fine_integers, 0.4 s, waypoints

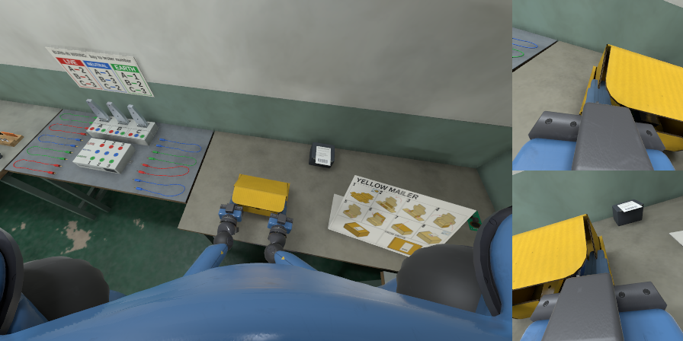R 424 -134 107, 94 -27 -19, -29 -96 -6, 2. L 476 77 109, 97 -18 -18, -17 -98 7, 2. Base. Camera 98 -2 944, 52 -2 -86, -3 -100 0
42352,-13421,10739,22865,-3959,19077,201,47583,7741,10870,22892,-1317,18951,203,0,0,0

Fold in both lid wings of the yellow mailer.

42358,-13519,10714,22871,-3951,19073,1801,47548,7664,10717,23010,-1437,18779,0,0,15,2
